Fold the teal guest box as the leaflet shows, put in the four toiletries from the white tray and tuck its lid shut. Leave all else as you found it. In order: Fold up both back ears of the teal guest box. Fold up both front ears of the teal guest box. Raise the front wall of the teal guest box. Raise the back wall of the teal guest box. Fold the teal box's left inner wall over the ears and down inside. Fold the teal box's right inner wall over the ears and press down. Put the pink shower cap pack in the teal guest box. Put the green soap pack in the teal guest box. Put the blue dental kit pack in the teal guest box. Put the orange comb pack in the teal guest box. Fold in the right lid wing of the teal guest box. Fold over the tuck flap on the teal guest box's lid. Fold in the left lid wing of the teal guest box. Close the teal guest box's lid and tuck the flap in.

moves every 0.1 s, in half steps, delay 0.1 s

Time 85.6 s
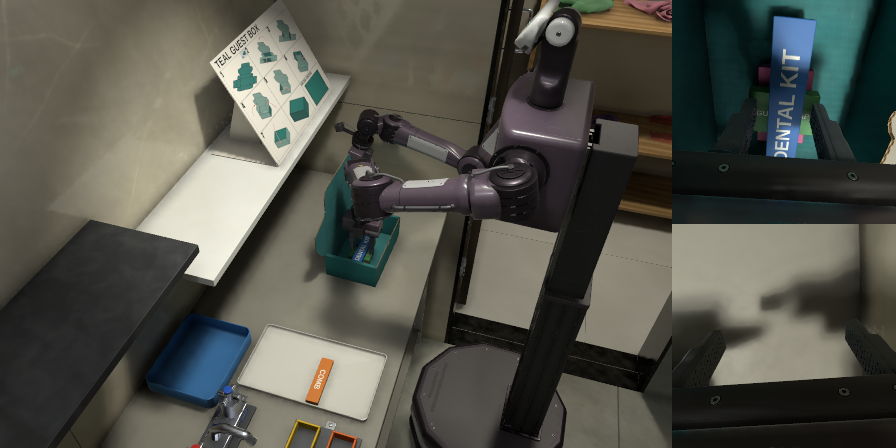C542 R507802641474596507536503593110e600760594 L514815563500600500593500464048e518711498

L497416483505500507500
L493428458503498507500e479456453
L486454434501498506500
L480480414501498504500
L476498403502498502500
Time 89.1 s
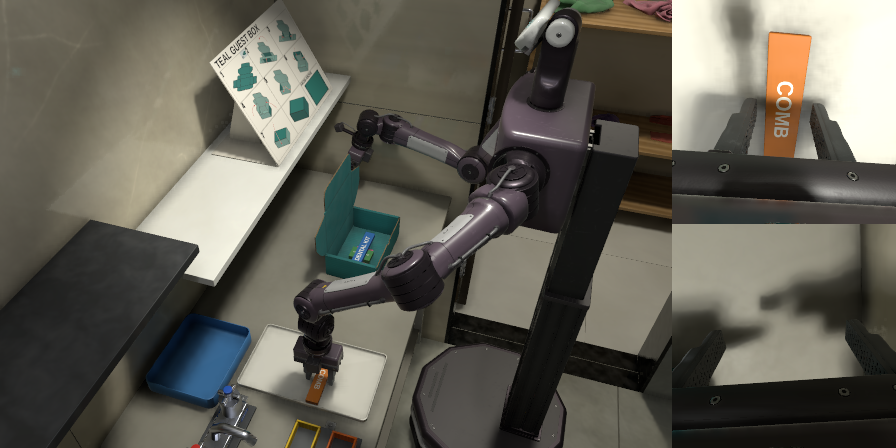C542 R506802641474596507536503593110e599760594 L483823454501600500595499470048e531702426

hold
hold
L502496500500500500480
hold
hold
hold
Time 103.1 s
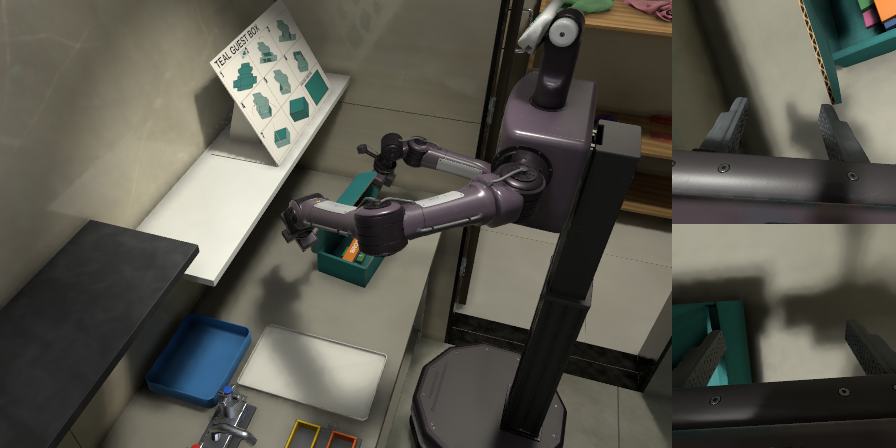C542 R522804612473596509545504589109e622767584 L472780542493580560556553436064e518689447

L575496512493500484500
L573494520495500487500e500488498
L569488523497502495500
L565486522501502504500
R503530505508502491500 L558500506507502514500
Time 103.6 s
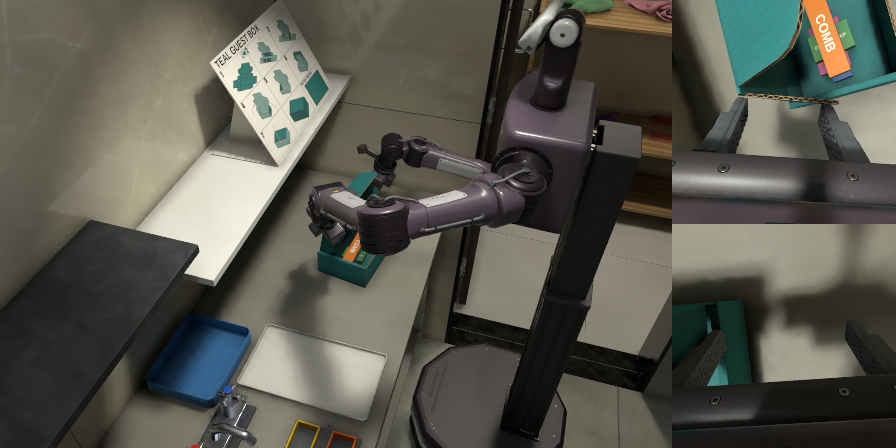C542 R522804612473596510545504589109e622767584 L492778546500583556559545433064e519687445

R503532505506500493500 L554514489508506520500
R501532504503500495500 L552526476496510518500
R501534504501500496500 L549532474483512513500
R501534504503498497500 L540528478472510506500e485480532
R501532504503498495500 L530522482465508499500e476474554
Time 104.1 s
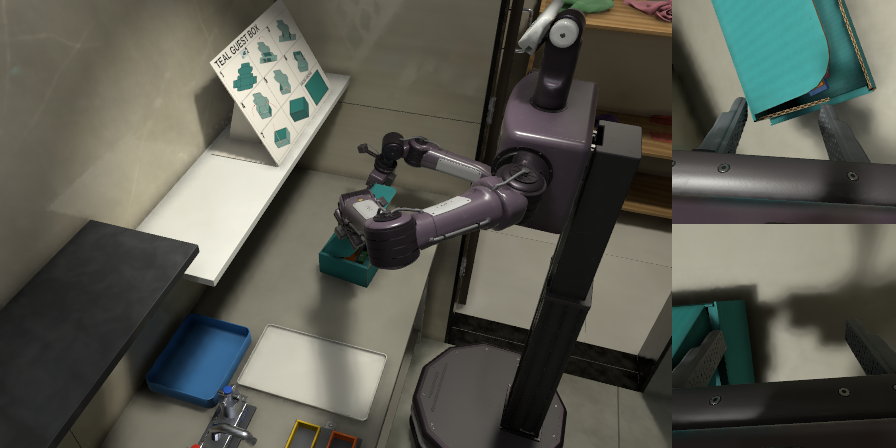C542 R522805613469595503543511590109e620766578 L506783541492586550546547425064e520687442

L523514487462504494500
R503528505 L519512488461500492500
R503526505 L514506493461498490500
L513504495464494488500
R503524505 L513502497464492488500
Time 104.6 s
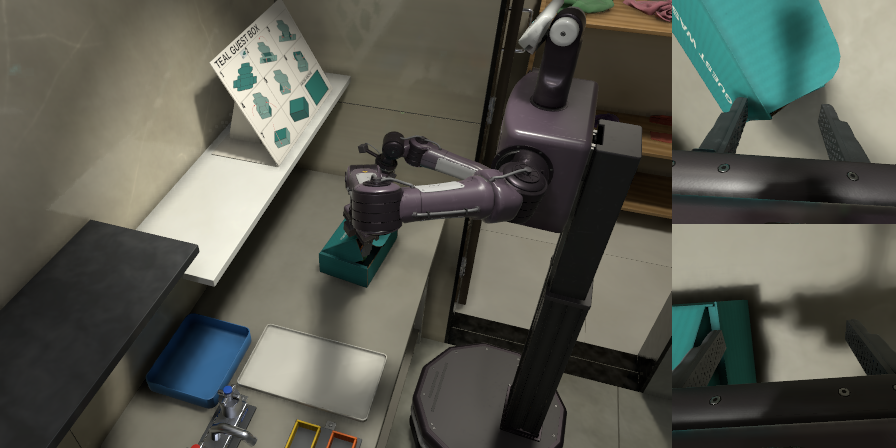C542 R522806613469595501542513590110e619766576 L511785538498598521549519415064e514681461

L510500500466488489500
L512498509473480490500
R503524503510502494500 L517500516481474492500
L518502522489468494500e501508545
L518502529494466499500e500510531
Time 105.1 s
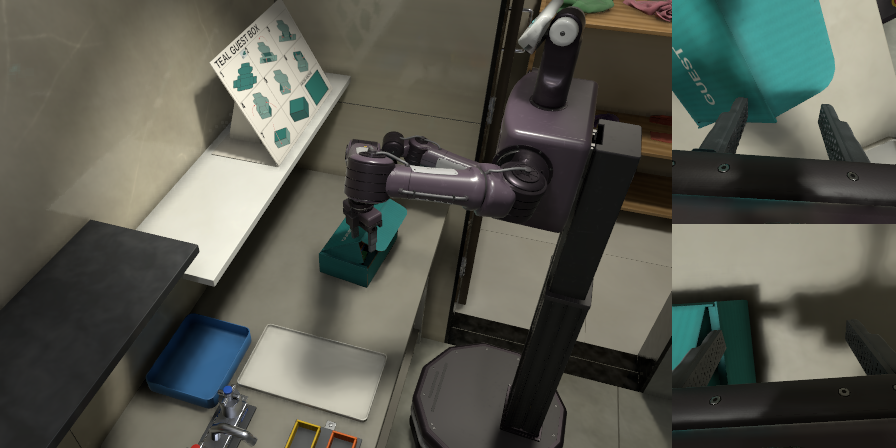C542 R522806613469595502543512590110e620766576 L515785540507600497565493424064e513681478

L521502535498464502500e502506531
L526502542500464502500e503502535
L529502553499466504500e504508546
L532504560501470504500e507514553
L522504540502482502500
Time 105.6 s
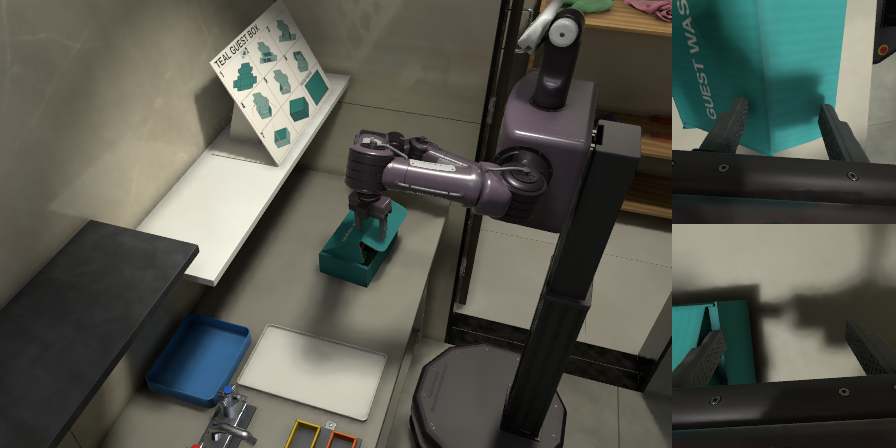C542 R522806613469595502543512590110e620767576 L521785551506600497586494450064e514683489

L507502514
hold
L498502500500500500500
hold
hold
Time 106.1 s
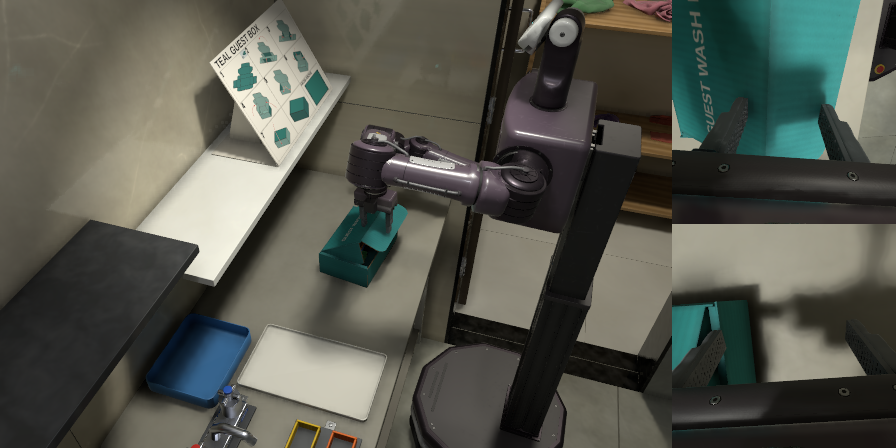C542 R522806613469595502543512590110e620767576 L523785555505600498589495455064e514684491

L503506507504500509500
L507512514510498519500
L511516517512498521500
L509516516510498521500
L499518514510500519500
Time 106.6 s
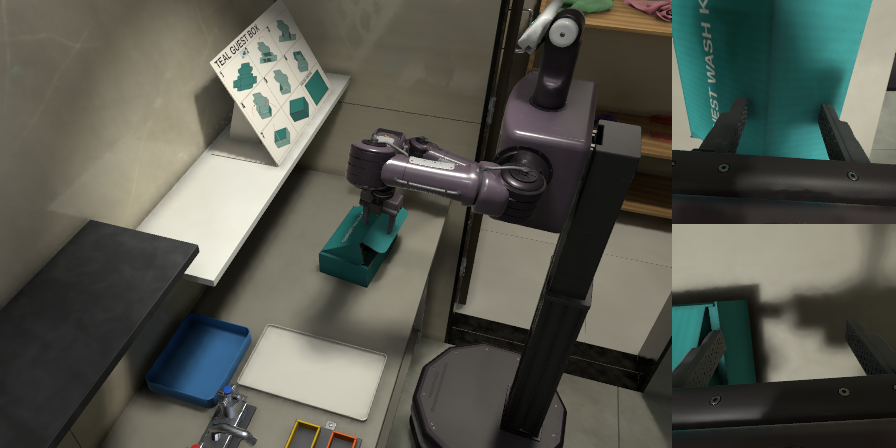C542 R522806613469595502543512590110e620767576 L525788558489599505589512457064e514685492

L489520512509500516500
L482516508505500513500
L479514510504500509500
L478512509503500505500
L479510510
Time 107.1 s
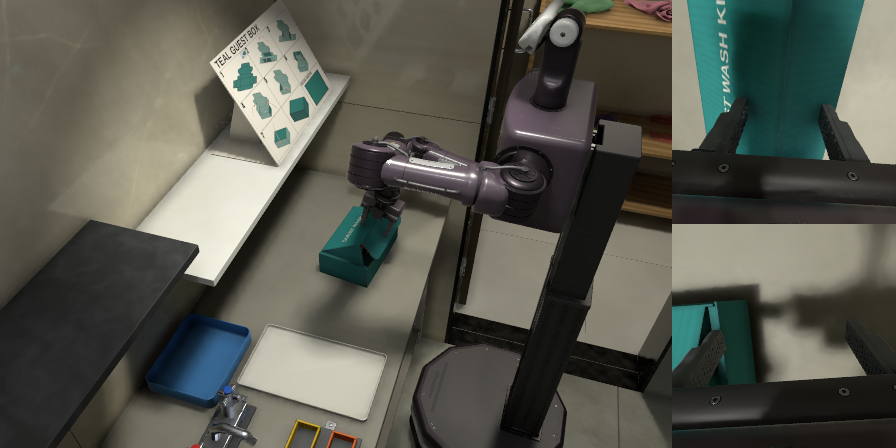C542 R522806613469595502543512590110e620767576 L521792561479597510587524457064e514687494

L479510510500500500500
L482510508498500498500
L484510507499500496500
L487514505
L498524502503500507500
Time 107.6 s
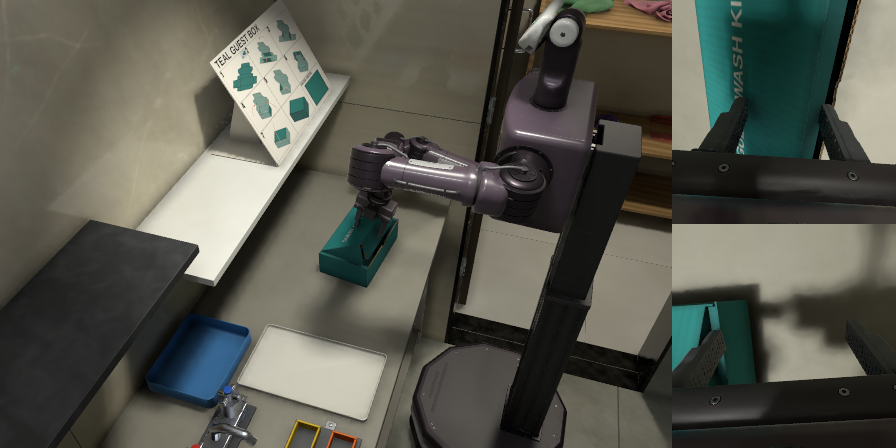C542 R522806613469595502543512590110e620767576 L517795562481598510588521457065e514689495

L507528495505500513500e502510509
L512520492501500504500
L514510493494500489500
L516506491492500482500
L516506491490500479500
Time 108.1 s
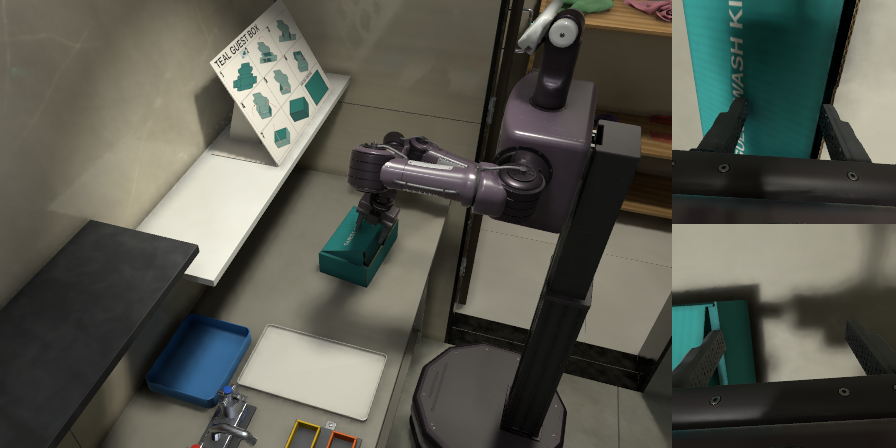C542 R522806613469595502543512590110e620767576 L519798561481598509588521457066e514691496

L521516490490500479500
L521524488491500484500
L519526490
L512524492498500498500
L507520497
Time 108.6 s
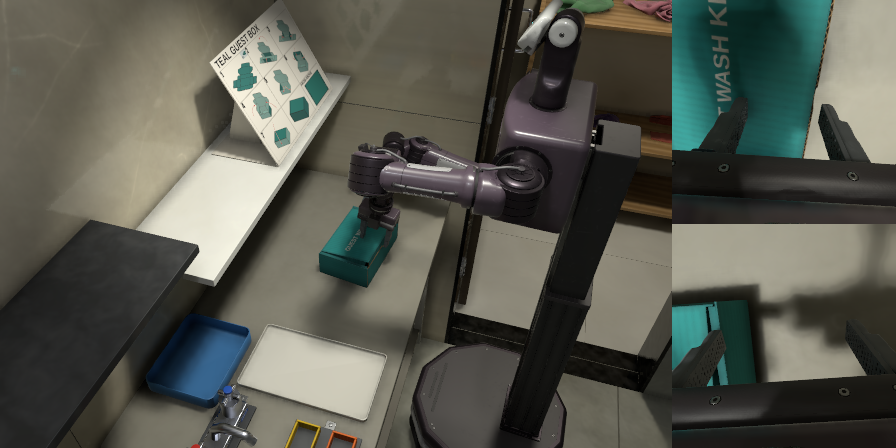C542 R522806613469595502543512590110e620767576 L523804559490599505590511457064e515694496

L505518497
L504512499
hold
hold
R503506505 L501466496500502500500
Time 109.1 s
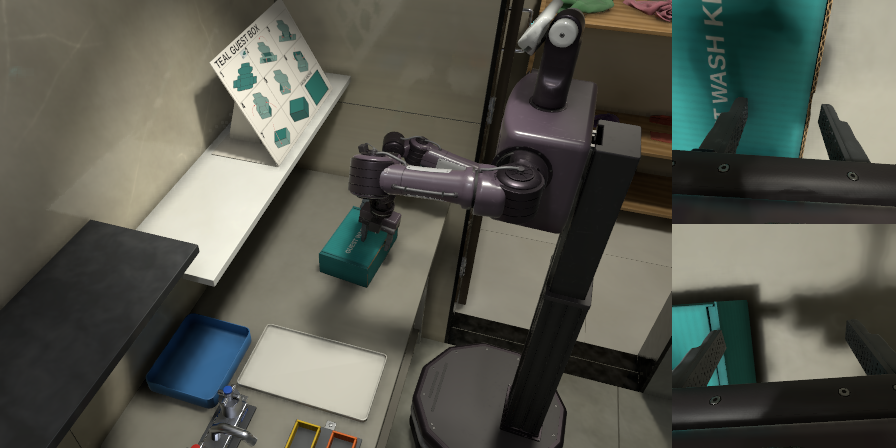C542 R522806613469595502543512590110e620767576 L523806559490599504590511457064e515696497

R505488505e511502535 L497432487e493452476
R514460509516502499500 L485434458502500502500e489450448
R532438513523502505500 L476456423503500507500e487462419
R560446507523502507500 L471470406504500509500e490468402
R579464505519504508500 L468478403506500510500e498474395
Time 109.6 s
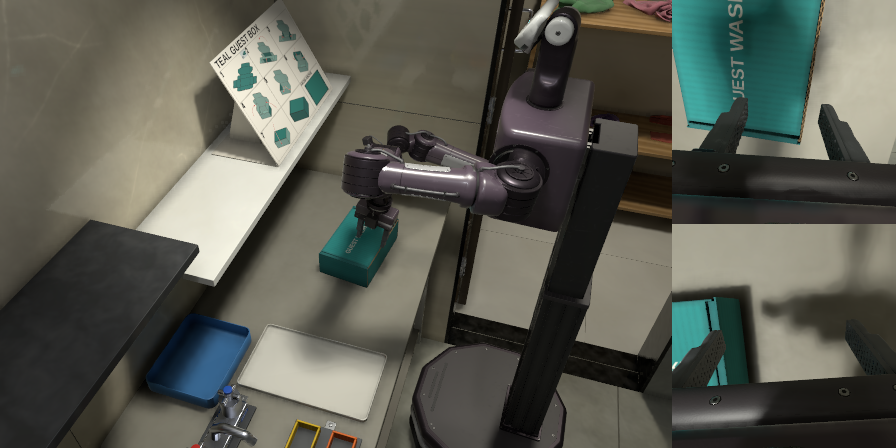C542 R531795615467593516544500590110e631767583 L517791543485599507589517457064e512684480

R586474508517504508500 L465482405504500509500
R580476509515504505500 L463482406504500509500
R550486505509502504500 L463482406504500509500e525498383
L467484413505500507500e533514386
L479492444501500504500
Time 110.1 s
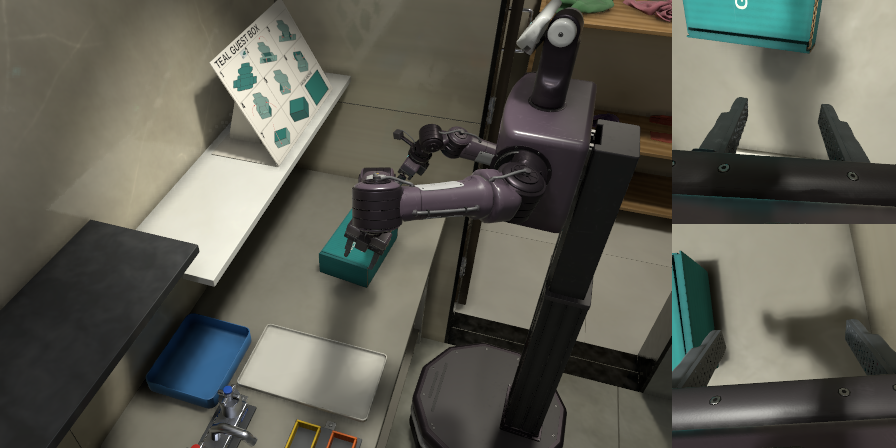C542 R545791616463590525546494588110e651763589 L508787520478597512587525457064e518682447

L494498480
L502500500
hold
hold
hold
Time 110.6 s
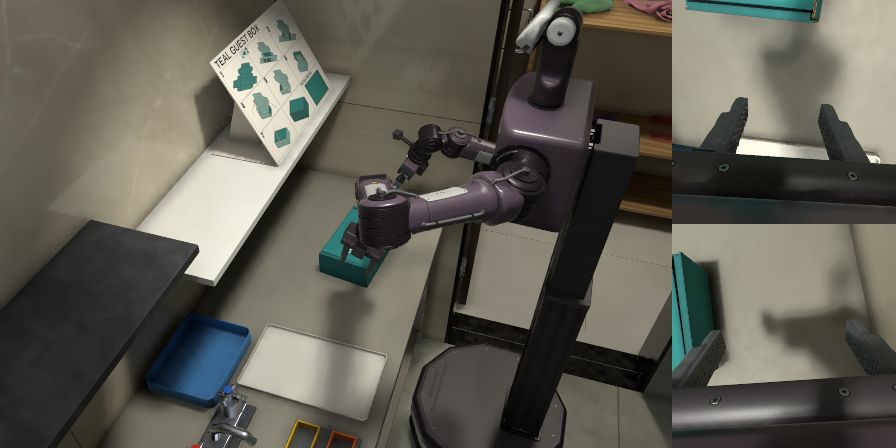C542 R544791616464590525546494588110e651763589 L507786517477597511587525457064e519683445

R503498497
L502500500
hold
R504500501
L502500500
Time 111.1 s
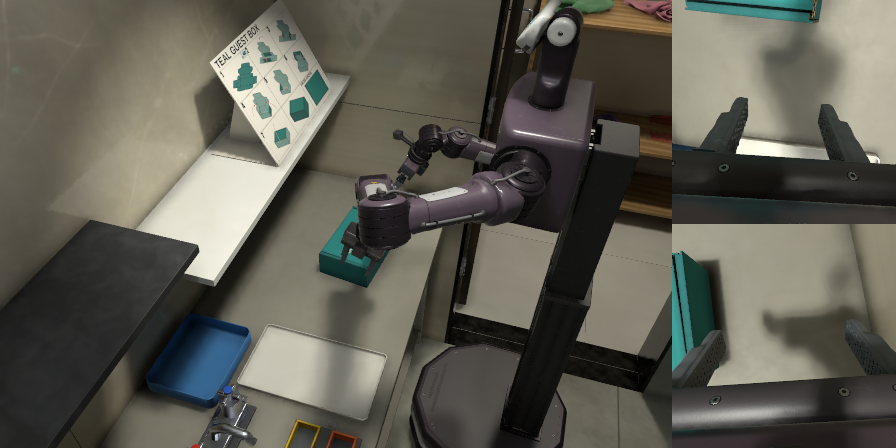C542 R544791616464590525546494588110e651763589 L507787517477597511587525457064e519683445

hold
hold
hold
hold
hold
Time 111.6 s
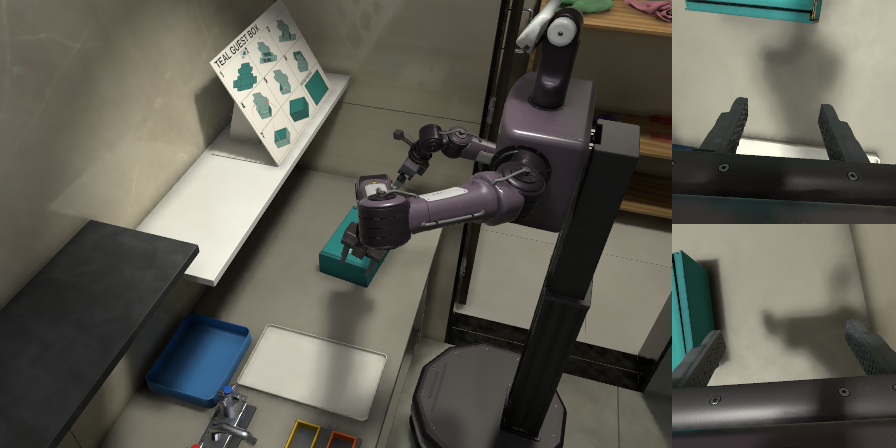C542 R544791616464590525546494588110e651763589 L507787517477597511587525457064e519683445

hold
hold
hold
hold
hold
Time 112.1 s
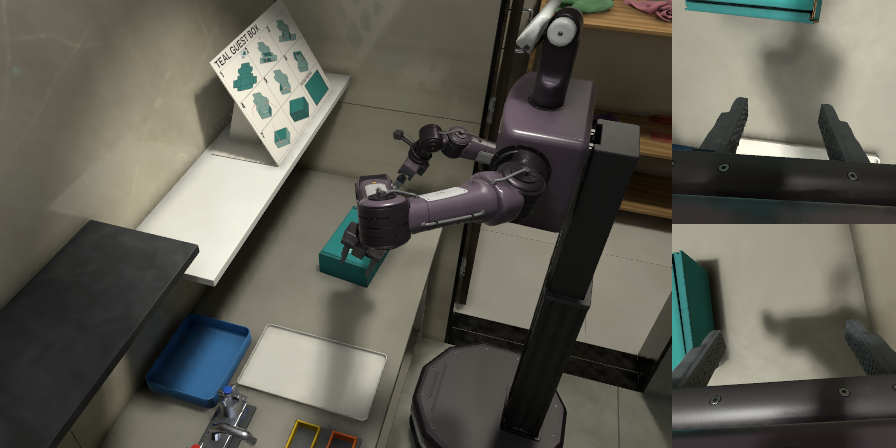C542 R544791616464590525546494588110e651763589 L507787517477597511587525457064e519683445

done
